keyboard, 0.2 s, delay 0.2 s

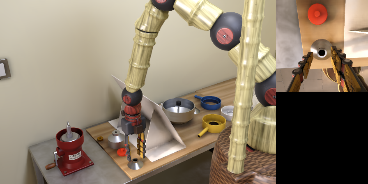R -40 809 1098, 0 100 0, 85 0 53, 46. Camera 1656, -1 43 90, 100 3 0

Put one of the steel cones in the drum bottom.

> d1 f2
